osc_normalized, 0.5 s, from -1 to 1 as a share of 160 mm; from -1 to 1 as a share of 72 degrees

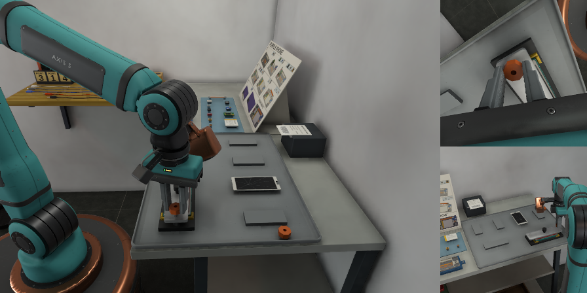R 431 -237 69, 0 0 -100, -89 46 0, 25. Camera 404 -705 473, 22 85 -49, 97 -23 3

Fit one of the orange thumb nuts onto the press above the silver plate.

[0.000, 0.000, -0.039, 0.002, 0.003, 0.059, 0.69]
